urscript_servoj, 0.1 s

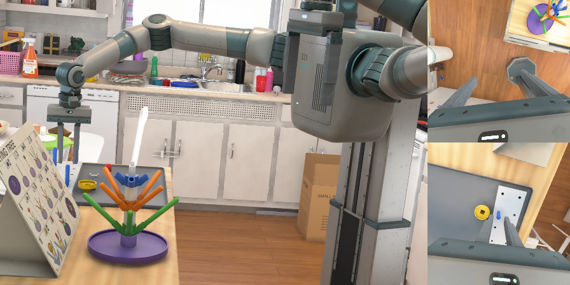R joints 97 46 -123 73 103 -65 -53, 687 -447 995, 0 -1 -100, 97 -26 0, 31. L joints 123 70 -87 124 120 -111 60, 402 379 1343, 0 0 -100, 0 -100 0, 128. Torso joints 855. Camera 1136 1488 1519, -43 -88 -22, -90 42 9
servoj([1.6906, 0.8105, -2.1431, 1.2716, 1.8018, -1.1388, -0.9216]) # right
rq_move(193) # right
servoj([2.1485, 1.2230, -1.5196, 2.1614, 2.0889, -1.9367, 1.0429]) # left
rq_move(0) # left
set_torso([0.855])

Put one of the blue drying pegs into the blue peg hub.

servoj([1.6836, 0.8081, -2.1431, 1.2690, 1.8004, -1.1328, -0.9208]) # right
